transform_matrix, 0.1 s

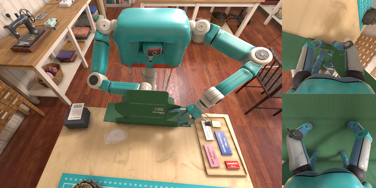R 370 -23 914, 1 0 -100, 71 71 1, 106, tips 0 -60 123, 63 0 122, 0 60 123, -59 0 123. L 479 186 1005, 34 -59 -73, 91 0 42, 26, tips 0 20 123, 20 0 123, 0 -20 123, -98 0 106. Base. Camera 788 0 1683, -58 -6 -81, -7 100 -2
right matrix: -0.705 0.709 0.013 0.370 0.709 0.705 -0.002 -0.023 -0.010 0.008 -1.000 0.914; gripper: 0.106; thumb: 0.000 -0.060 0.123; index: 0.063 0.000 0.122; middle: 0.000 0.060 0.123; ring: -0.059 0.000 0.123
left matrix: 0.247 0.907 0.341 0.479 0.809 0.000 -0.587 0.186 -0.533 0.421 -0.734 1.005; gripper: 0.026; thumb: 0.000 0.020 0.123; index: 0.020 0.000 0.123; middle: 0.000 -0.020 0.123; ring: -0.098 0.000 0.106
base: 0.000 0.000 0.000

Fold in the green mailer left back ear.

right matrix: -0.705 0.709 0.005 0.370 0.709 0.705 -0.007 -0.025 -0.009 -0.001 -1.000 0.906; gripper: 0.105; thumb: 0.000 -0.059 0.123; index: 0.058 0.000 0.123; ring: -0.053 0.000 0.124
left matrix: 0.247 0.910 0.333 0.458 0.804 -0.001 -0.594 0.185 -0.541 0.414 -0.732 1.003; ring: -0.094 0.000 0.109
